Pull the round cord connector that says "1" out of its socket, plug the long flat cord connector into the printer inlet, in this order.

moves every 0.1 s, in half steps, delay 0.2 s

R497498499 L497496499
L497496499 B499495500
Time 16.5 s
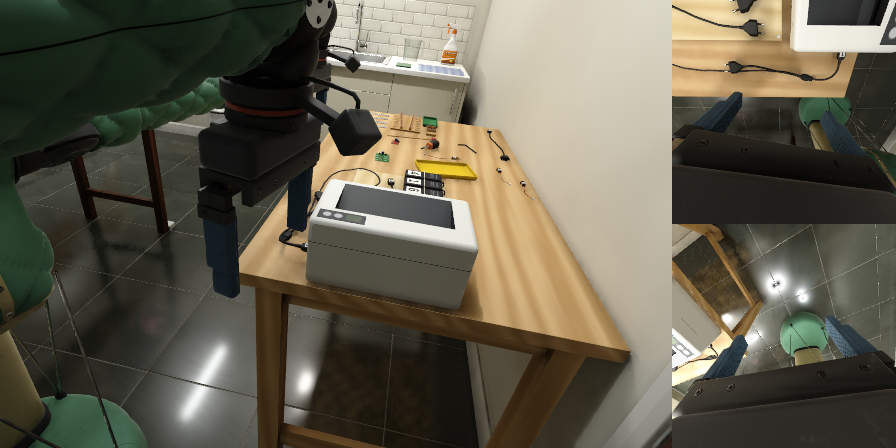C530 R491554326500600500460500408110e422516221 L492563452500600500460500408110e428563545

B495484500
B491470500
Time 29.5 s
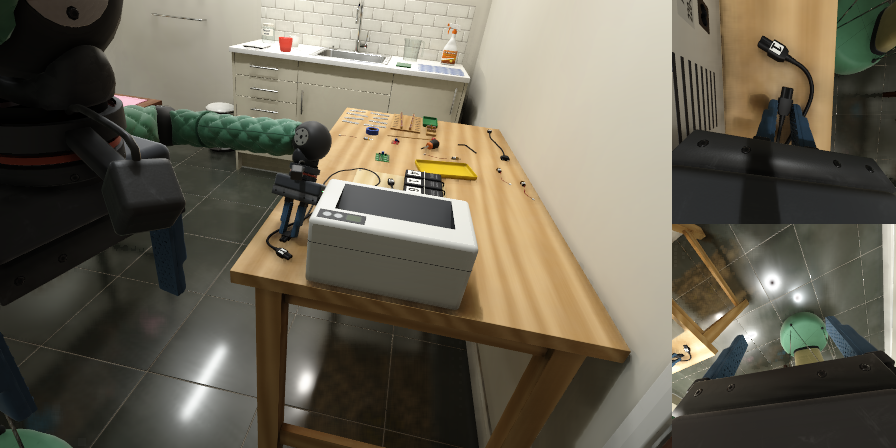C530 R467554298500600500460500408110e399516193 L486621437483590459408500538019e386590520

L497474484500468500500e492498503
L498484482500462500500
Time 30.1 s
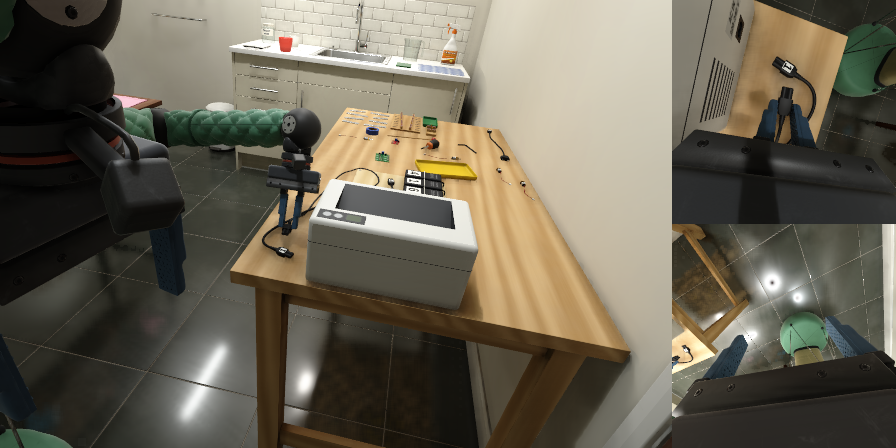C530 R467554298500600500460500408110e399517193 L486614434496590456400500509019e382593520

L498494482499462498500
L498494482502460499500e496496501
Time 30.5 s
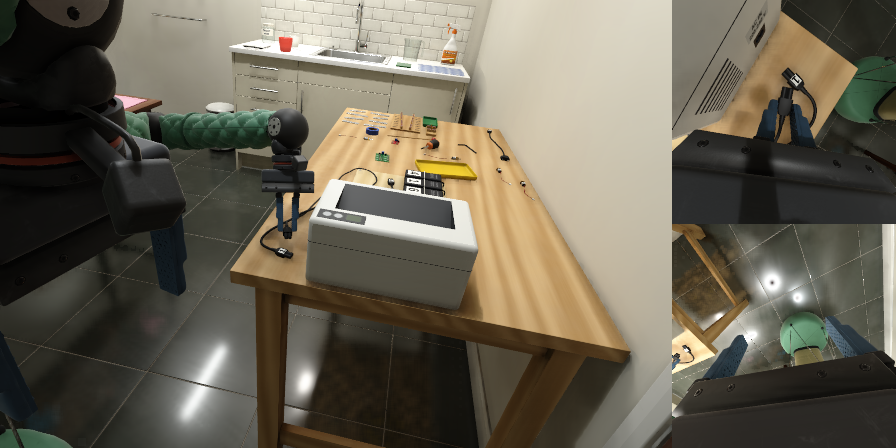C530 R467554298500600500460500408110e399517193 L486613430508590457402500481019e379596520

L498496482500462500500
L498494482500462500500
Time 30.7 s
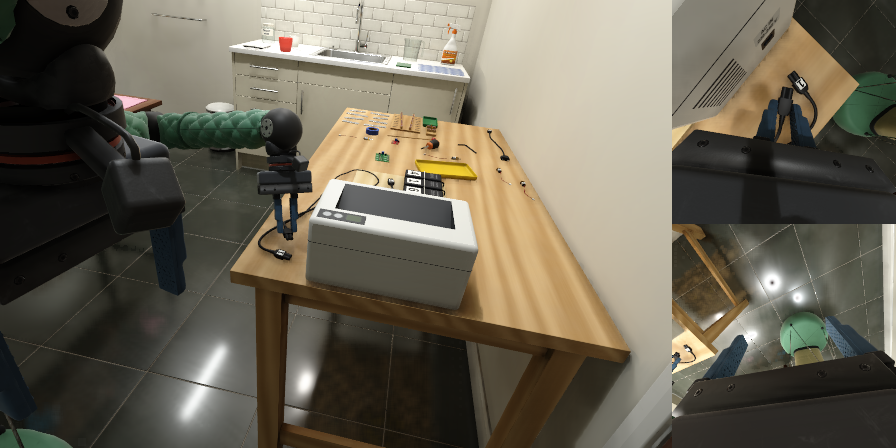C530 R467554298500600500460500408110e399516193 L486613428514590459405500467019e378595520

L499494484500462500500
L498494482500462500500
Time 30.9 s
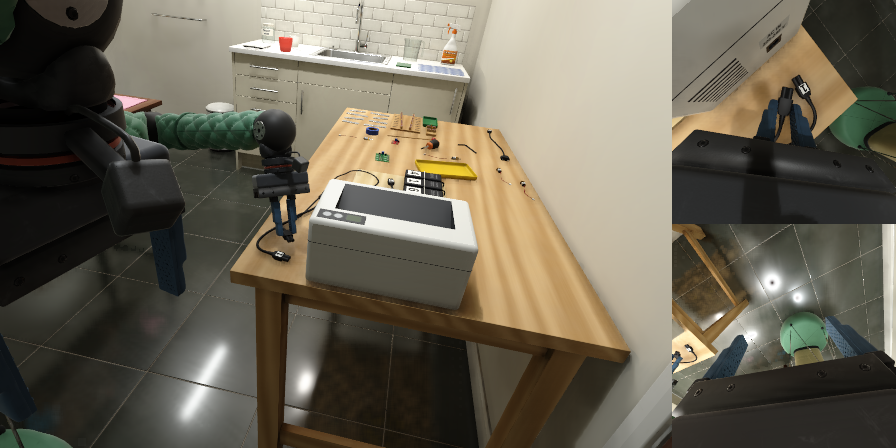C530 R467554298500600500460500408110e399517193 L486613426519590461411500455019e378595520

L498494482500460500500
L496494482502462499500
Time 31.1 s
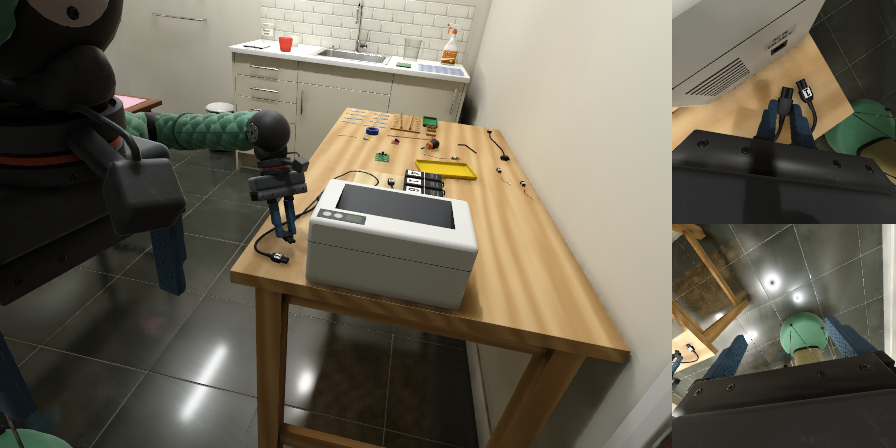C530 R467554298500600500460500408110e399517193 L486613425524590464418500443019e378595520

L497494484502462499500e518478502
L497494484500462500500e522474501
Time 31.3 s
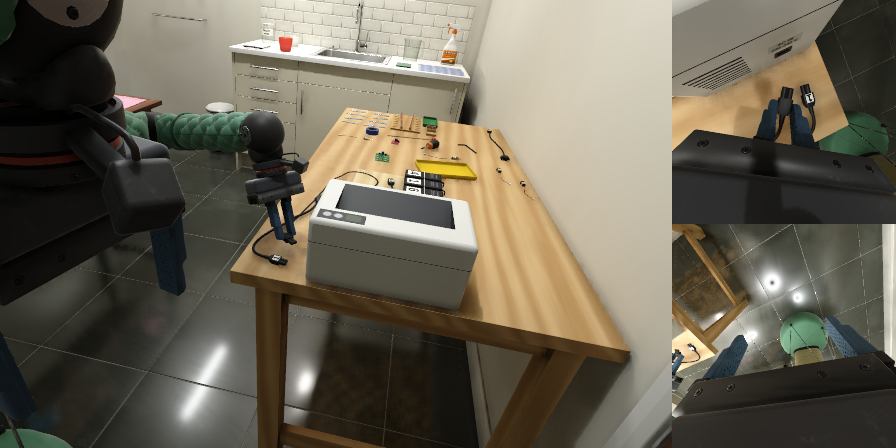C530 R467554298500600500460500408110e399517193 L486612423529590468427500432019e379595520

L497494484500462500500
L495494485500462500500
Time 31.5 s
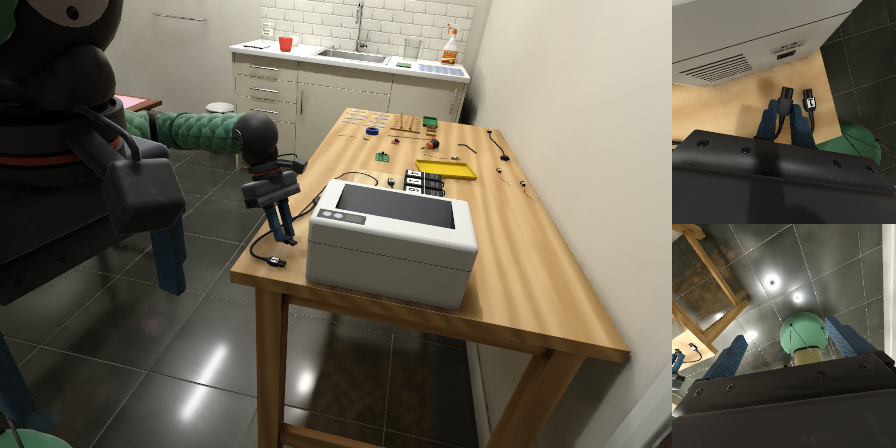C530 R467554298500600500460500408110e399516193 L486612421533590473437500422019e380594520

L497494484502462499500
L496494482502462499500
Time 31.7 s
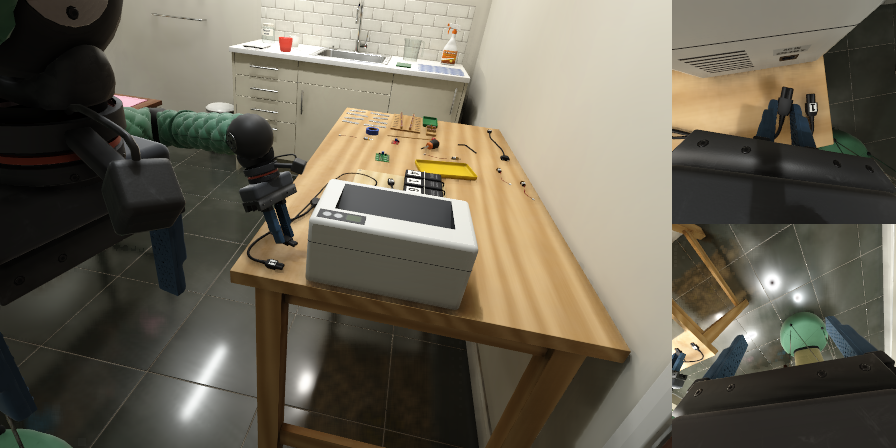C530 R467554298500600500460500408110e399516193 L486612420537590478449500414019e382592520

L497494484500466500500
L500494487500474500500
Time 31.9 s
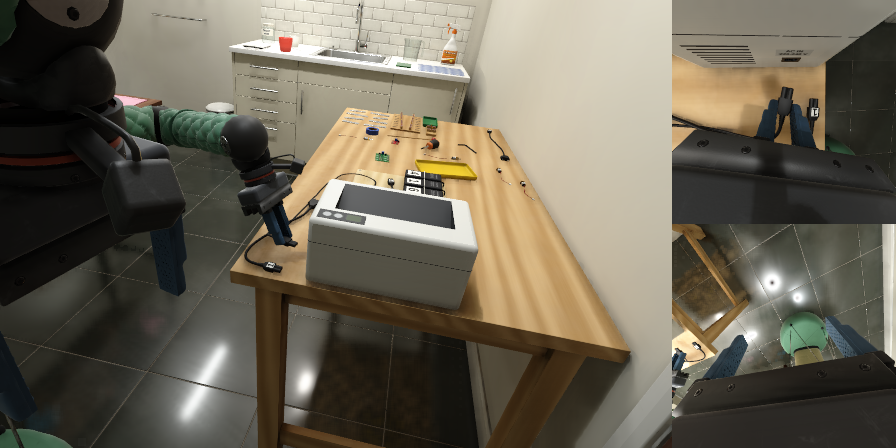C530 R467554298500600500460500408110e399516193 L486612418539591484461500408019e384590520

L504496492500484500500
L505496496500492500500
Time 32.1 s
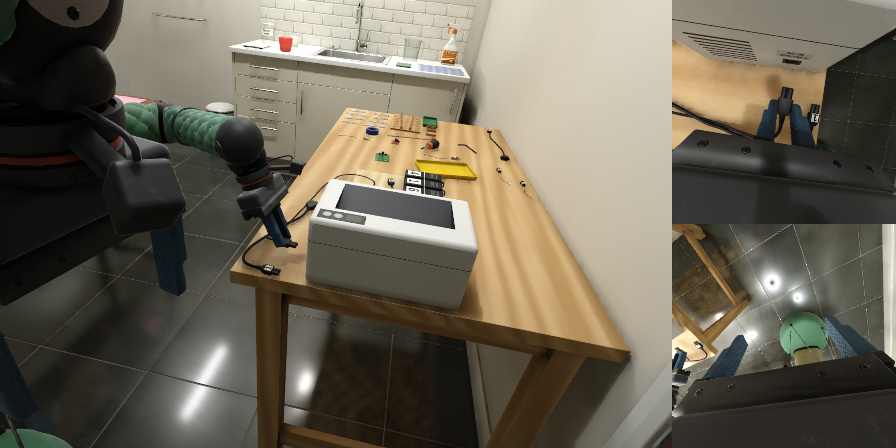C530 R467554298500600500460500408110e399516193 L486612416541590489473500404019e388587520

L506496498
hold
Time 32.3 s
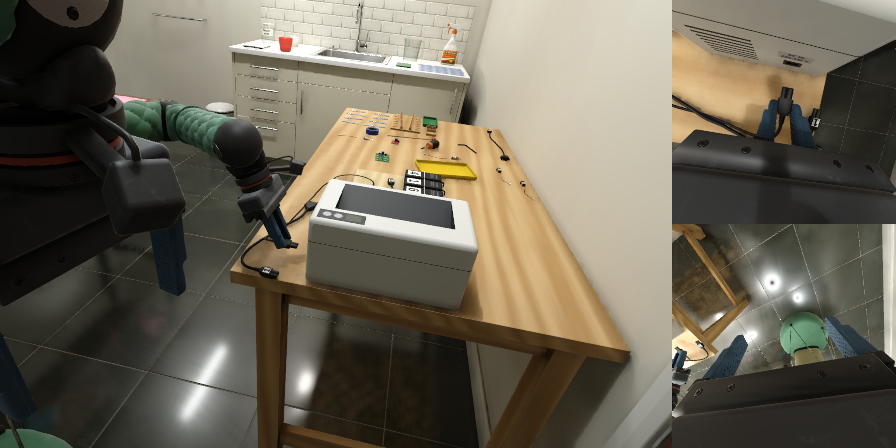C530 R467554298500600500460500408110e399516193 L486612416542591492480501402019e390585520

hold
hold
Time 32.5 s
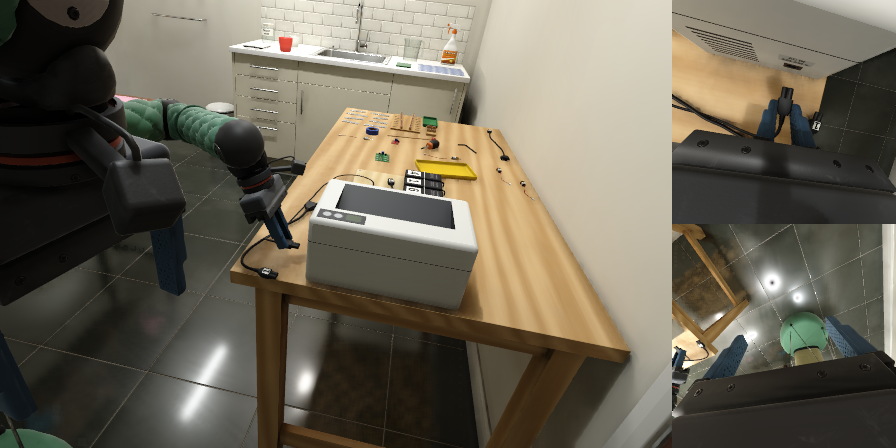C530 R467554298500600500460500408110e399516193 L487612416542591492481500402019e391585519

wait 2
L509496497499502498500
L521496495
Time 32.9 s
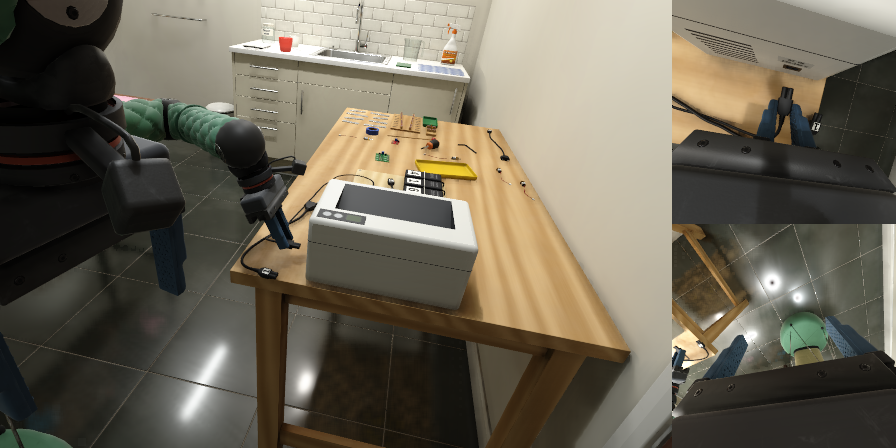C530 R467554298500600500460500408110e399516193 L487611415542591492481500402019e392585519

L525496493
L521496495498500501500
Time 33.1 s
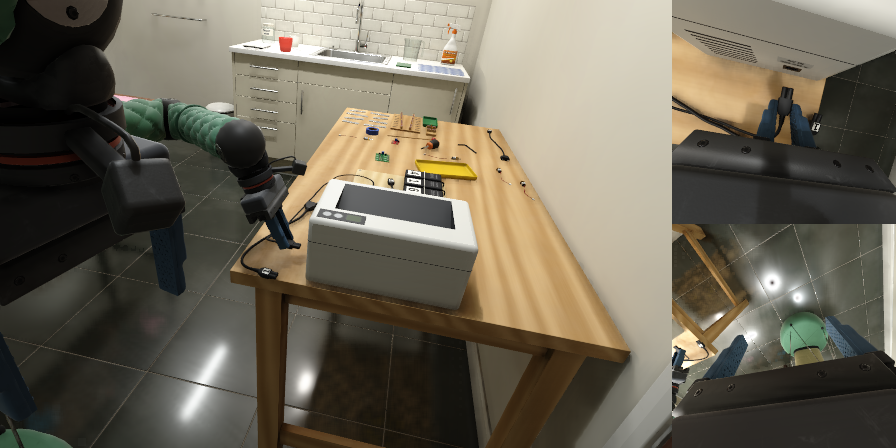C530 R467554298500600500460500408110e399516193 L488611415542590492480500402019e392584519

L516496497
L512496498499500498500
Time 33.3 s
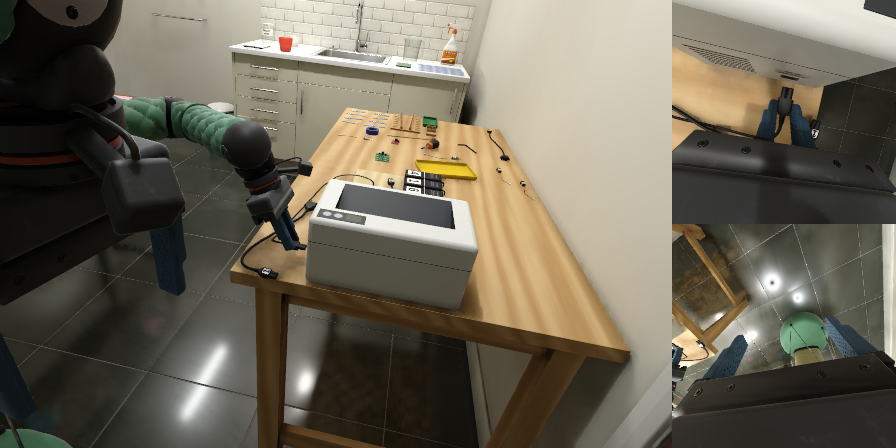C530 R467554298500600500460500408110e399516193 L491612415542590492480500402019e394582519

L511496496
L511496496
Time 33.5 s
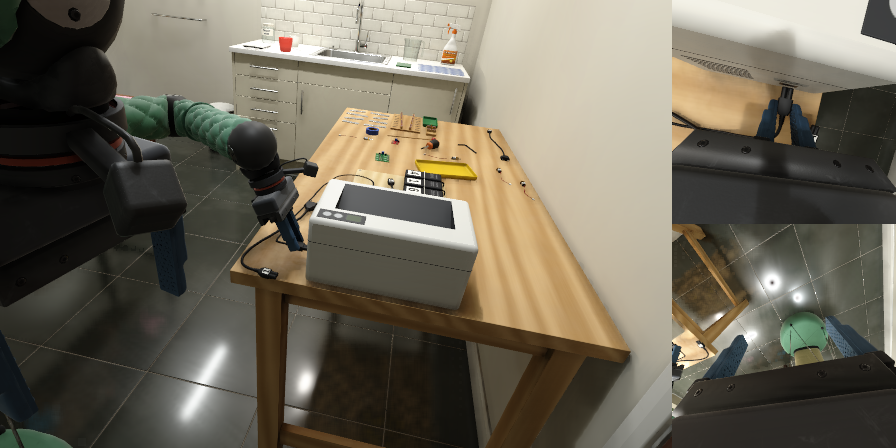C530 R468555298500600500460500408110e399516193 L493612414542590491480499402019e396581519

L513496495
L516496497
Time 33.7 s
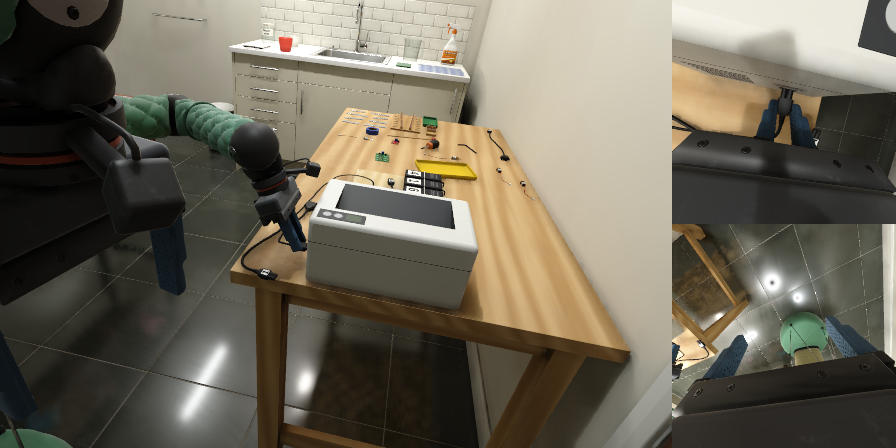C530 R467554298500600500460500408110e399516193 L495612414542590491480500402019e397580518

L515496495
L518496496
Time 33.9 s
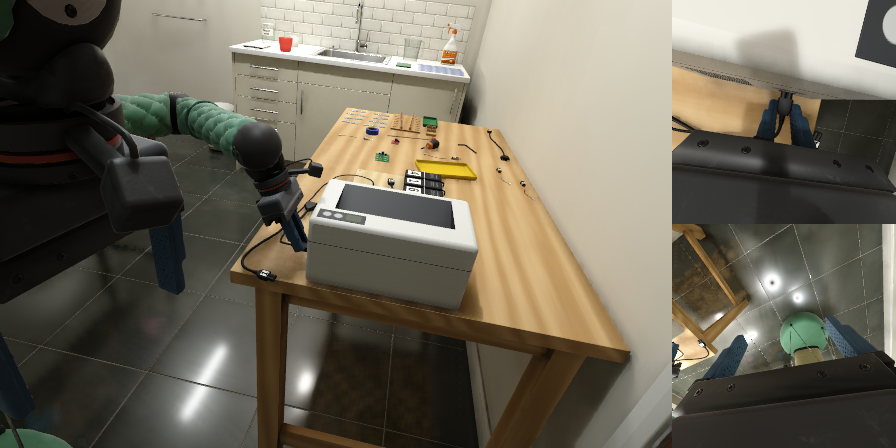C530 R467554298500600500460500408110e399516193 L496612414542590491480500402019e398579518

hold
hold
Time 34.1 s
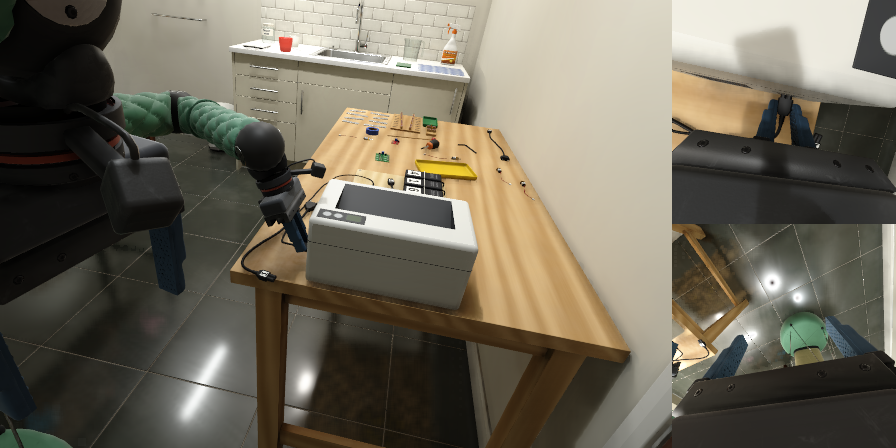C530 R467554298500600500460500408110e399516193 L496611414541591491480500402019e399578518

L499496498
L494496500
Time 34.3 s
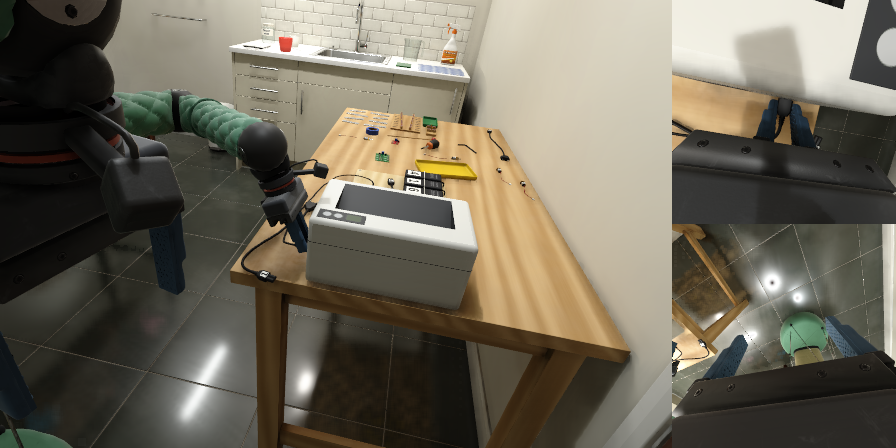C530 R467554298500600500460500408110e399516193 L498611414541591491480500402019e400577518

L492496501e496496501
L491496499
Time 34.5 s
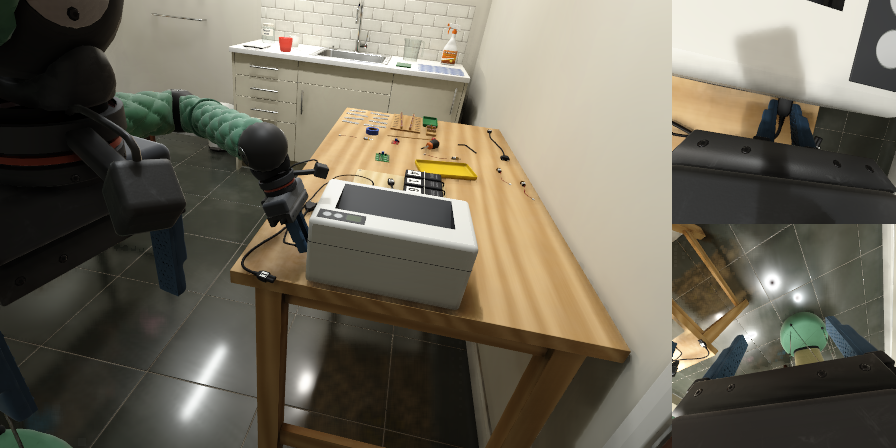C530 R467555298500600500460500408110e399516193 L498611413541591491480500402019e400578518

L491496499
hold
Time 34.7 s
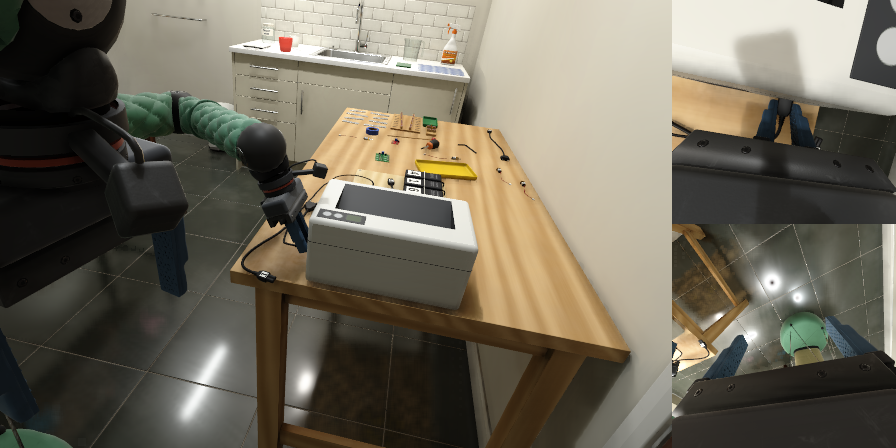C530 R468555298500600500460500408110e399516193 L498612414542590491480500402019e399578518

hold
L491496499501502502517
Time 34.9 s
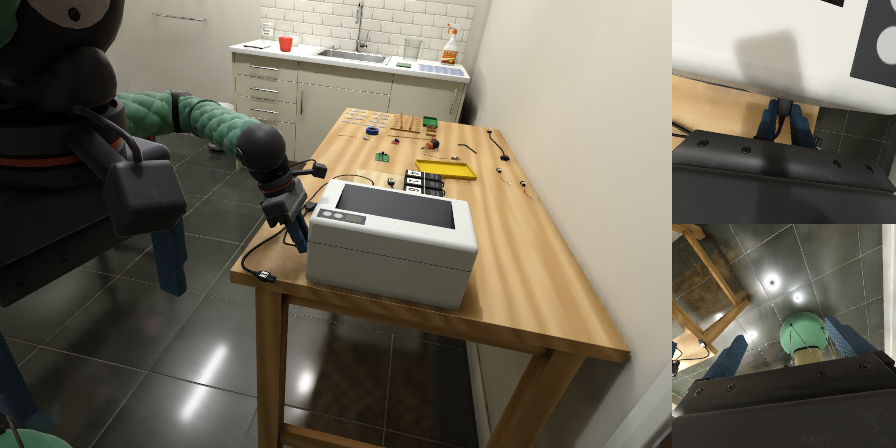C530 R468555298500600500460500408110e399516193 L498612413543590491480500402019e399578518

hold
hold
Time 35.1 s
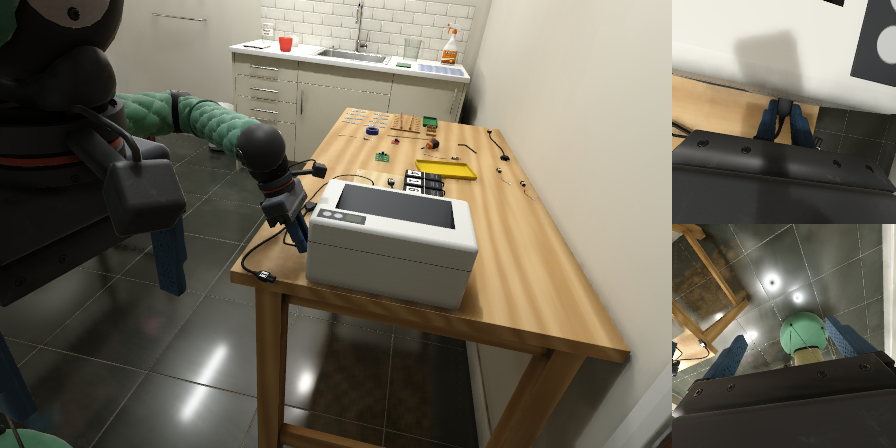C530 R468555298500600500460500408110e399516193 L498612414543590491480500402019e399578518

hold
L494488500
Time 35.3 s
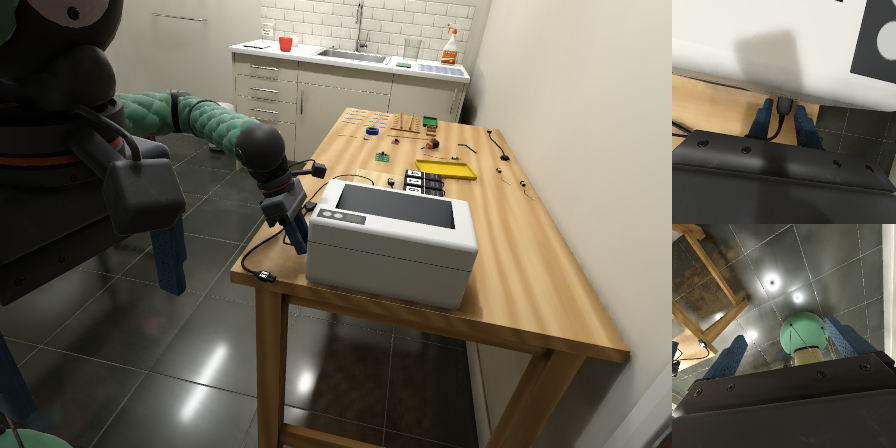C530 R467554298500600500460500408110e399516193 L497612414542590491479500402036e398578518

L486472503
L476462498501502504500
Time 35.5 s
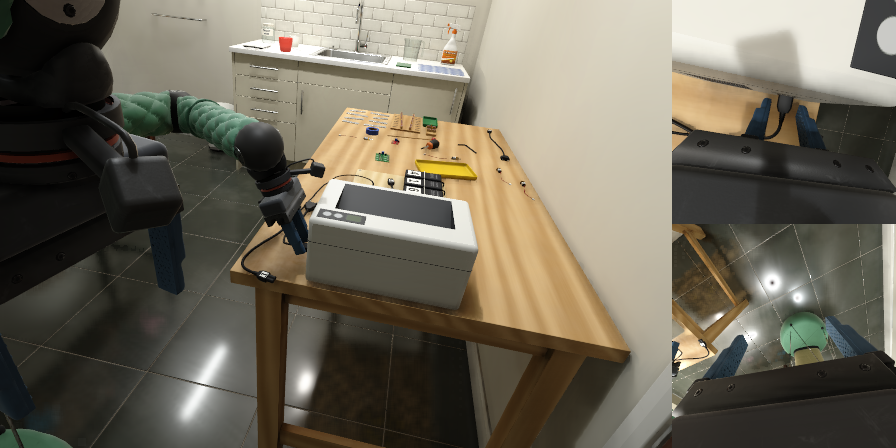C530 R467554298500600500460500408110e399516193 L497611414542590491479500402036e398578518

L466464488503504508500
L461474478505510515503
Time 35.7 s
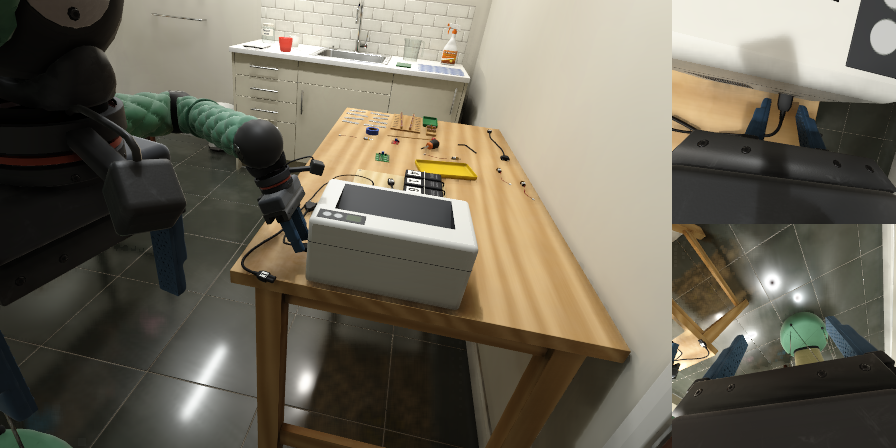C530 R468555298500600500460500408110e399516193 L496609414542590491479500402036e398579518

L455490467508514525500
L452502459510518528500
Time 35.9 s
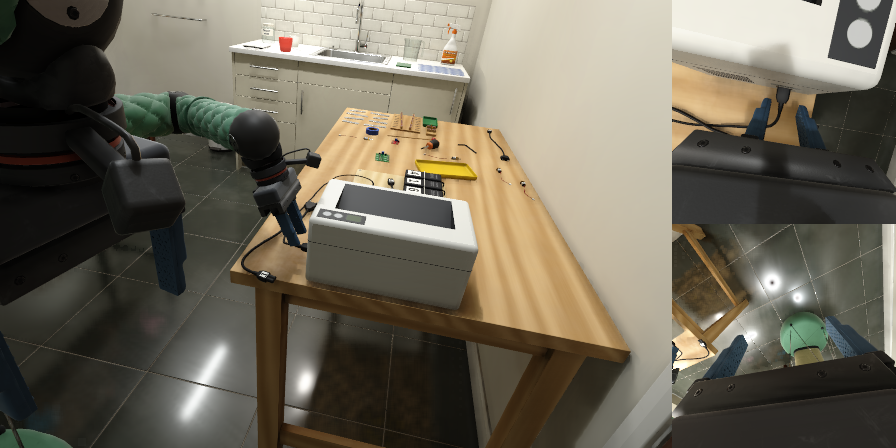C530 R467554298500600500460500408110e399516193 L492606413540591491478500402036e398579518

L451506455510518530500
L454510459510518528500
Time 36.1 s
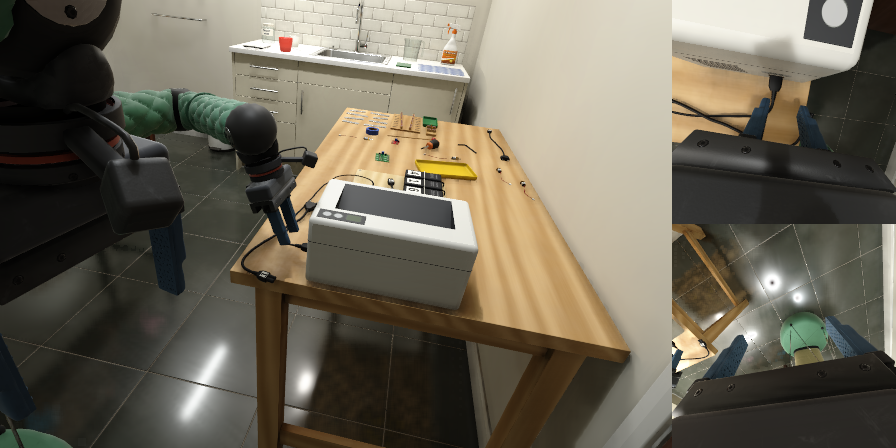C530 R467554298500600500460500408110e399516193 L488605410532594492473501404039e402575517

L455518460509516526500
L467526471505512521500
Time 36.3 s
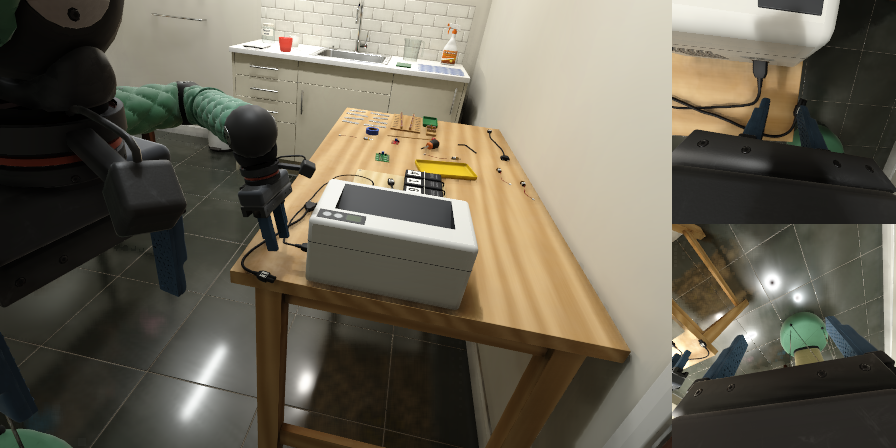C530 R468555298500600500460500408110e399516193 L483606405521597494467501406039e407570516

L482532485
L497526497
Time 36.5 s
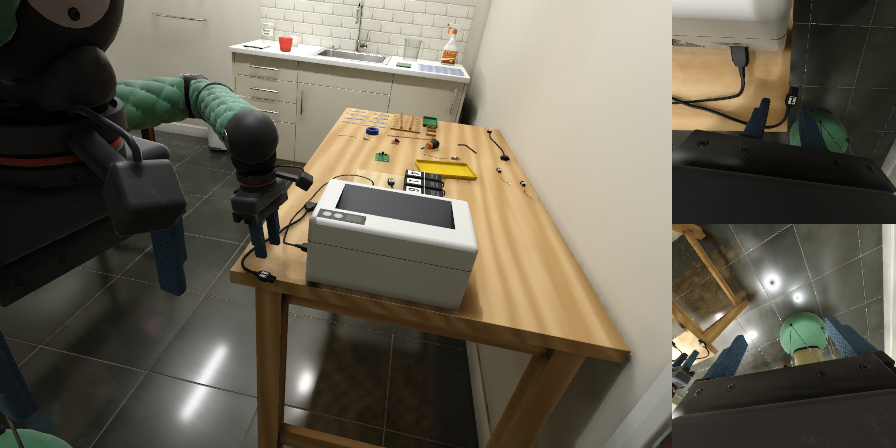C530 R467555298500600500460500408110e399516193 L479608401512599496461501408039e412564514

L498516501500500500500
L497504499
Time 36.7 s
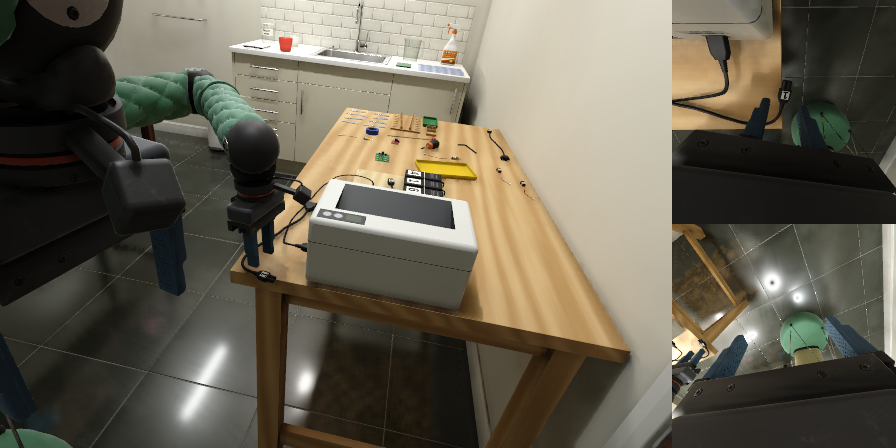C530 R467554298500600500460500408110e399516193 L477611400506600497459500409039e415562513

hold
L499496498
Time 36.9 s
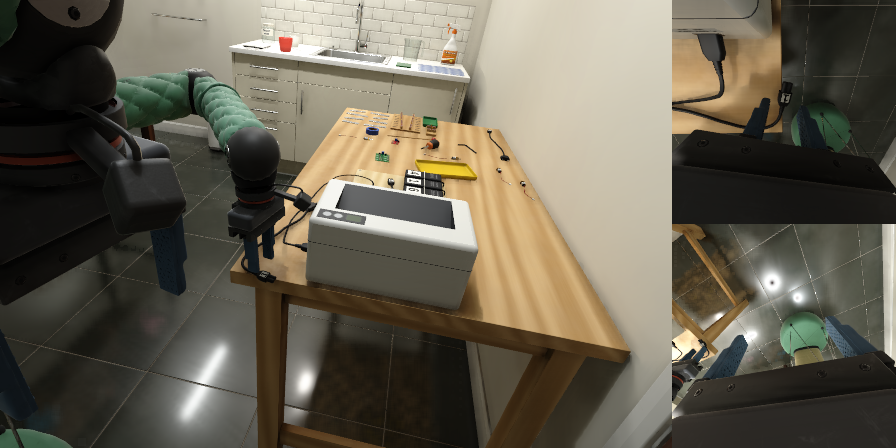C530 R467554298500600500460500408110e399516193 L477614400506600497459500409039e415562513

hold
hold
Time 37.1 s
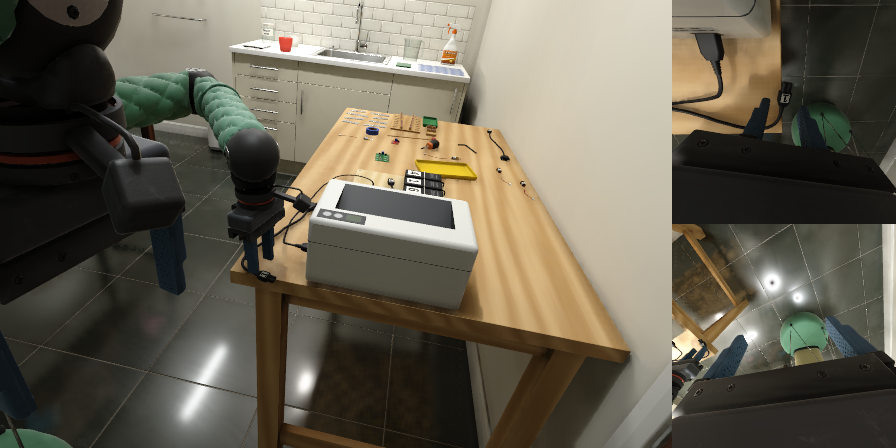C530 R467554298500600500460500408110e399516193 L477614399506600497458500409039e415562512

L501512497
L505526496
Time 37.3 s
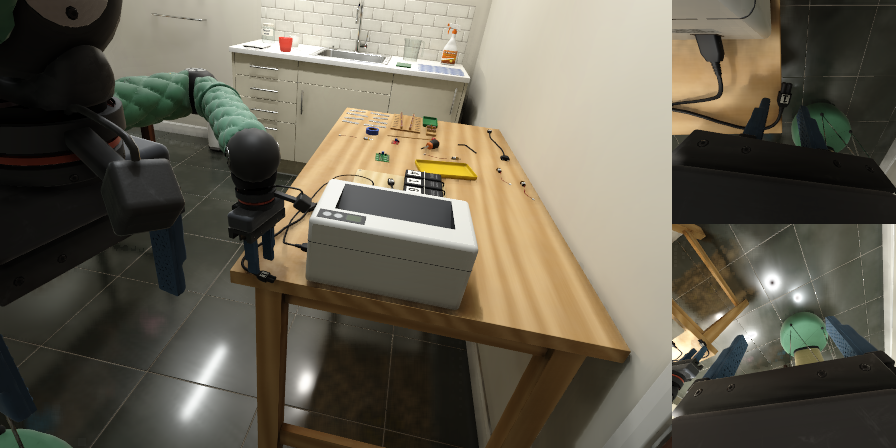C530 R467554298500600500460500408110e399516193 L477614399506600497458500409039e415562512

L505530496
L501526497500498500500
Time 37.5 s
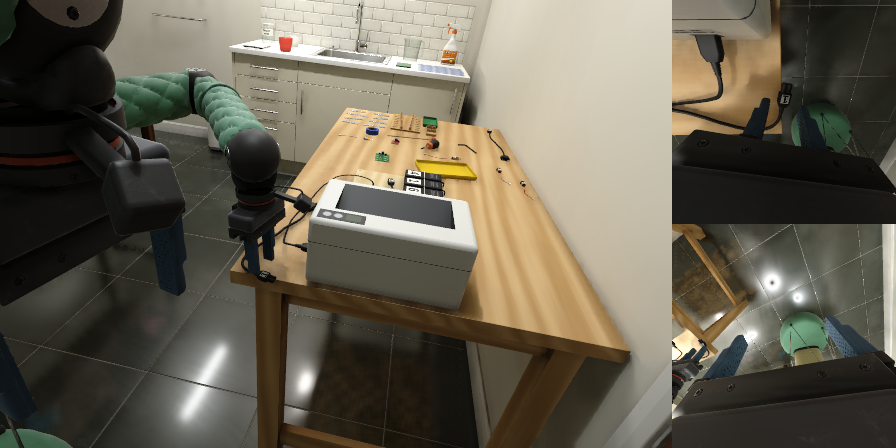C530 R467554298500600500460500408110e399516193 L477615399506600497458500409039e415562512

L499516498
L499506498
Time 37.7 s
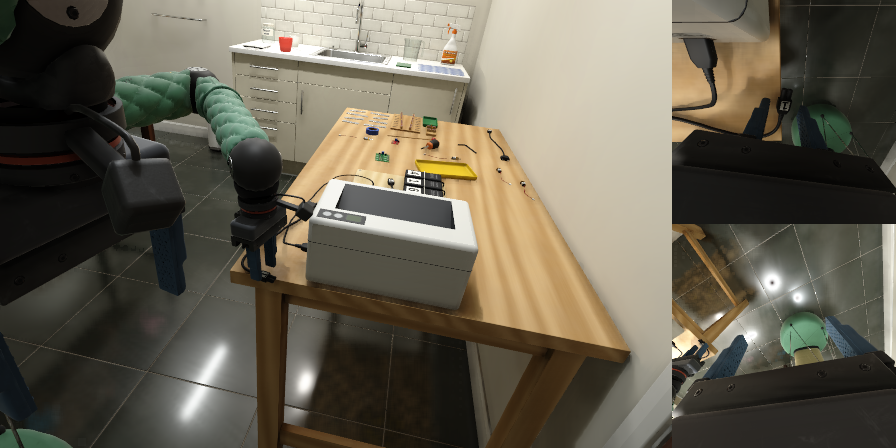C530 R467554298500600500460500408110e399516193 L478619399506600497459500409039e416561512

L497500499
hold
